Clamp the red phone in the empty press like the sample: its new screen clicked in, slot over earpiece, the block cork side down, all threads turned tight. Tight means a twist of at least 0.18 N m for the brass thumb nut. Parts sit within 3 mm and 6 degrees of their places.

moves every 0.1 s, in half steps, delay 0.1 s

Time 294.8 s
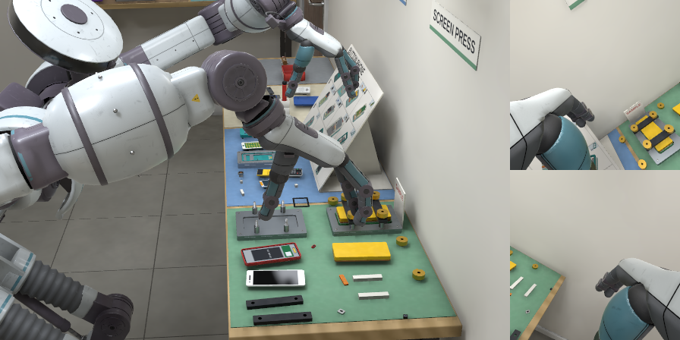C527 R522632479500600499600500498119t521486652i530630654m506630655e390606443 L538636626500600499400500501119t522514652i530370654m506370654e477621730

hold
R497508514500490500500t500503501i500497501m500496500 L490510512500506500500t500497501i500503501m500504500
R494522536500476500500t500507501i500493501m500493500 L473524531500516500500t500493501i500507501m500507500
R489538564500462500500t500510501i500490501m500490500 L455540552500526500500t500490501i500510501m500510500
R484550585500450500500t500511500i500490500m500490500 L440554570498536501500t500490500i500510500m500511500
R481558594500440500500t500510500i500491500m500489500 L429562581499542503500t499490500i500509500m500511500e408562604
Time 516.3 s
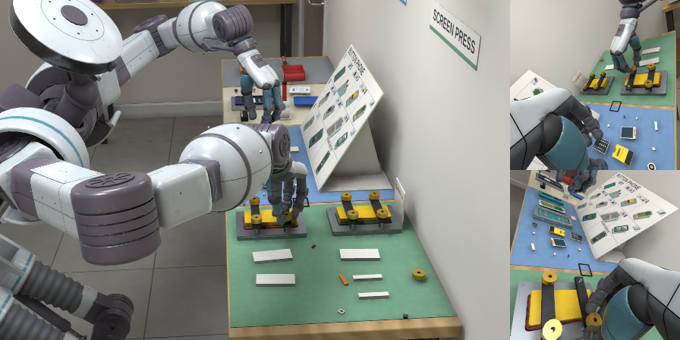C527 R515694583500600500555500583017t522538653i534574655m509575654e450622459 L502667666499600500426499567030t522467653i534417655m509417654e421644774

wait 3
Rt500510498
Rt500505499i500497499m500498499
Rt500500499i500501500m500501500
Rt500499500
Rm500501500
Rt500499500i500501500m500501500
Rt500499500i500502500m500502500
Rt500495500i500506500m500505500
Ri500507500m500506500
Rt500497500m500504500
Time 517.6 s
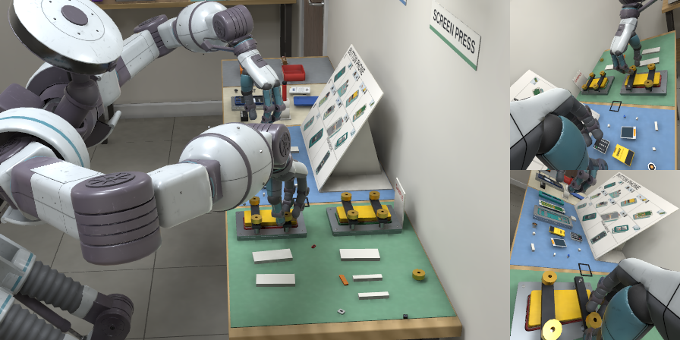C527 R515694583500600500555500583029t521532653i534581655m509581654e450622459 L502667666499600500426499567030t522467653i534417655m509417654e422644774

Rt500501500
R500500511
R497500527503502497500
R500500534505502496500
R507500531505500496500
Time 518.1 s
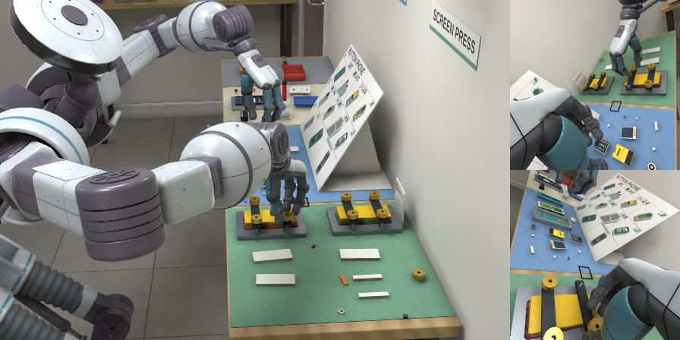C527 R515694587501600502556498583036t521527654i534584655m509583654e452621461 L502667665499600500426499567030t522467653i534417655m509417654e422644773

R515500524505498496500t500506499
R522500520t499510499
R527500511t496512499
R532502501t492513498
R528502490t489509498
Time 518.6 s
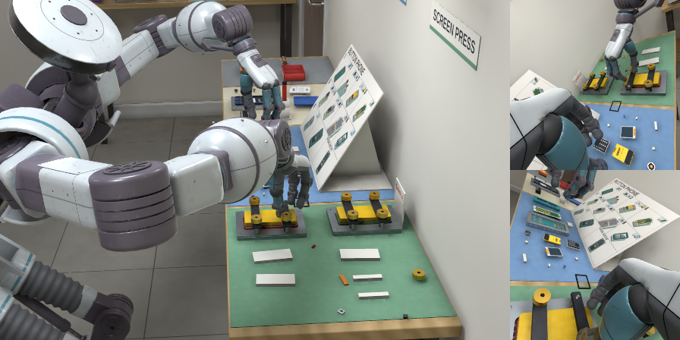C527 R519693592502600504556495583029t531534654i534584655m509583654e456620464 L502667666499600500426499567030t522467653i534417655m509417654e421644774

R524502479
R514504474t489498500e488514485
R501504472t492494501e486518484
R491504476t495491501
R482502481t499489502
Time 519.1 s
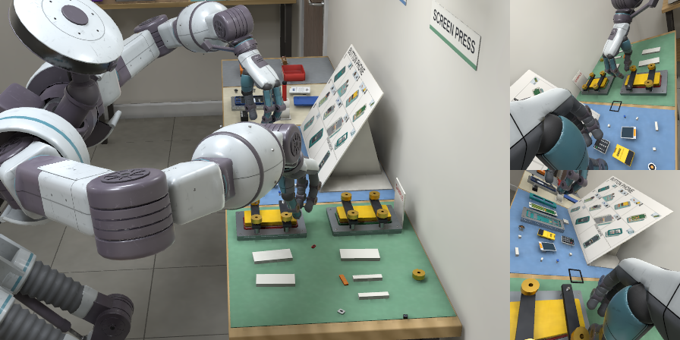C527 R522693586503600504556495583023t514540651i534584655m509583654e453623461 L502667665499600500426499567030t522467653i534417655m509417654e421644773

R477502489t502490502
R476500498t505492502
R477500508t508495502
R481500518t510498501
R488500526t510502500
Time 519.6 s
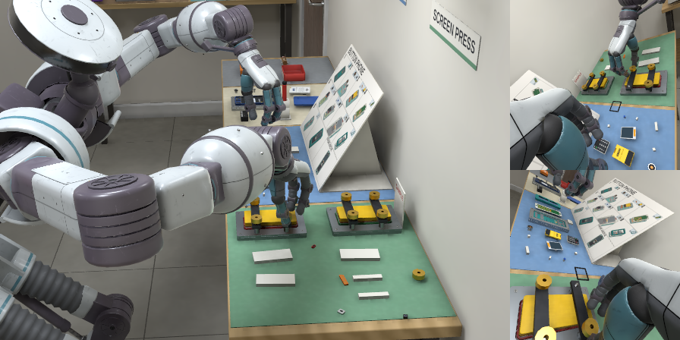C527 R516694586503600504555495583039t516525654i534584655m509583654e451622459 L502667665499600500426499568030t522467653i534417655m509417654e421644773

R498500529t509506499
R507500525t506511499
R518500519t502513498
R525500510t498514498
R530500500t495512498
